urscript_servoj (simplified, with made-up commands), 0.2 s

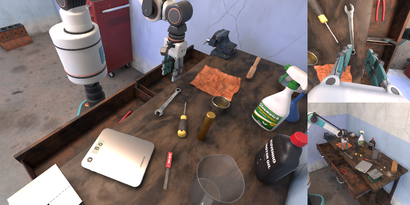R joints 45 44 128 0 90 -78, 527 -490 282, 0 0 -100, -55 83 0, 50. Torso joints 192. Camera 356 -1093 725, 11 69 -72, 99 -12 3
servoj([0.7793, 0.7710, 2.2267, -0.0005, 1.5679, -1.3629])
rq_move(149)
set_torso([0.192])

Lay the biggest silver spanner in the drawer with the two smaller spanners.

servoj([0.8096, 0.8361, 2.2441, -0.0003, 1.5691, -1.5328])
